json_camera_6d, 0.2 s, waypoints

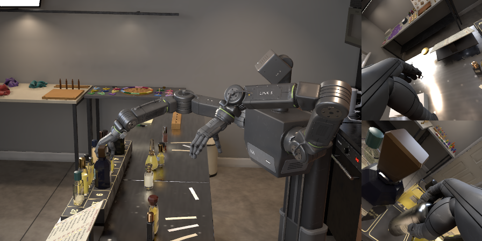R -329 163 1976, -2 95 31, -100 -3 2, 34, tips 13 17 104, 18 62 105, 4 65 105, -10 60 102, -23 59 91. L 83 102 1455, -2 96 28, 93 -9 37, 81, tips 13 10 103, 18 -89 104, 3 -89 105, -11 -90 102, -24 -88 86. Base. Camera 1810, 2 -96 -28
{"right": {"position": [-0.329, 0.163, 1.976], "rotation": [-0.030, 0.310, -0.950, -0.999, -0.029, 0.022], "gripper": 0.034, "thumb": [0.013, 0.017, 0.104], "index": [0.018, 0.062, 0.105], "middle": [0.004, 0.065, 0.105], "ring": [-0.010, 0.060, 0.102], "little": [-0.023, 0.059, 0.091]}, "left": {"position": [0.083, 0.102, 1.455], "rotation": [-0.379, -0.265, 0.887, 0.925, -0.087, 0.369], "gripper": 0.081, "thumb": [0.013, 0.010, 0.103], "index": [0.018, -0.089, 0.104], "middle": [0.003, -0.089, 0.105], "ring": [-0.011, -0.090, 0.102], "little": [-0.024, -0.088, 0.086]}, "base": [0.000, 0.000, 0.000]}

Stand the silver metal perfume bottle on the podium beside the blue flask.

{"right": {"position": [-0.329, 0.172, 1.980], "rotation": [-0.030, 0.310, -0.950, -0.999, -0.032, 0.022], "gripper": 0.020, "thumb": [0.013, 0.021, 0.105], "index": [0.018, 0.061, 0.105], "middle": [0.004, 0.063, 0.105], "ring": [-0.010, 0.059, 0.102], "little": [-0.023, 0.060, 0.091]}, "left": {"position": [0.083, 0.102, 1.454], "rotation": [-0.379, -0.266, 0.886, 0.925, -0.088, 0.369], "gripper": 0.081, "thumb": [0.013, 0.010, 0.103], "index": [0.018, -0.089, 0.104], "middle": [0.003, -0.089, 0.105], "ring": [-0.011, -0.090, 0.102], "little": [-0.024, -0.088, 0.086]}, "base": [0.000, 0.000, 0.000]}
